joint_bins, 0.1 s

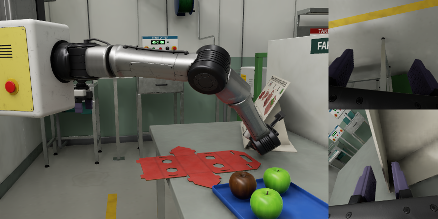R joints 92 96 -143 71 55 54 -116, 358 -740 921, 98 14 -13, 6 -87 -49, 30. L joints 67 28 -69 93 70 -100 -27, 549 117 952, 0 0 -100, 100 5 0, 94. Torso joints 343. Base. Camera -738 -710 1209, 94 28 -18, 29 -96 -2

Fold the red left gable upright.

125 122 126 125 137 130 126 82 128 128 128 127 128 128 128 255 129 128 128 128
